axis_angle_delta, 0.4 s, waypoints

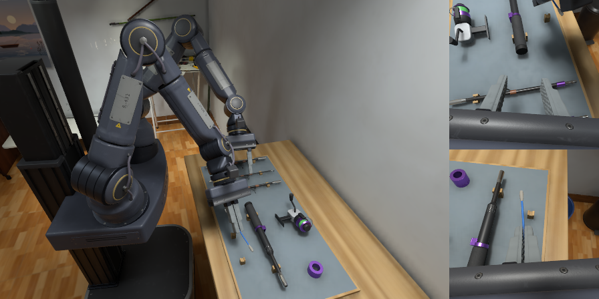R 394 -288 75, 21 -69 -69, -94 -35 7, 1. L 440 -78 89, 3 -70 -71, -99 6 -11, 46. Base. Camera 303 -698 636, 10 80 -59, 99 -11 1

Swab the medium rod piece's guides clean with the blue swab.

right position: -0.1 -2.3 -3.7; rotation: 0.09 -0.31 -0.95 11.7; gripper: 0.0
left position: -0.8 0.3 0.5; rotation: -0.37 0.40 0.84 14.7; gripper: 4.7
base: 0.0 0.0 0.0
